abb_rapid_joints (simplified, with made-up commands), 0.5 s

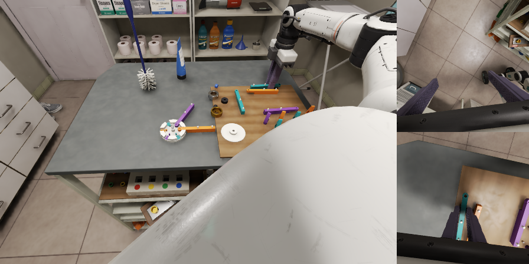R joints 87 76 -98 47 -83 81 -83, 391 -702 24, 0 0 -100, -80 60 0, 18. L joints -10 114 16 95 114 -92 11, 388 483 222, 0 0 -100, 0 -100 0, 128. Torso joints 390. Base. Head -42 50. Camera 127 -52 474, 47 -43 -77, -67 -74 0
T_ROB_R: MoveAbsJ [86.6,76.3,-97.9,47.3,-83.1,81.0,-82.6], v10, fine, tool0;
T_ROB_R: g_MoveTo 18.1;
T_ROB_L: MoveAbsJ [-9.7,113.9,15.6,95.2,113.9,-92.5,11.0], v10, fine, tool0;
T_ROB_L: g_MoveTo 128.0;
Set_torso [390.1];
Set_base [0.0,0.0,0.0];
Set_head [-42.2,50.3];

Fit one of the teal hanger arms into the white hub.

T_ROB_R: MoveAbsJ [86.5,76.0,-97.8,46.5,-83.0,81.1,-82.9], v10, fine, tool0;
T_ROB_R: g_MoveTo 0.1;
Set_base [-0.2,0.0,0.0];
Set_head [-42.1,50.3];
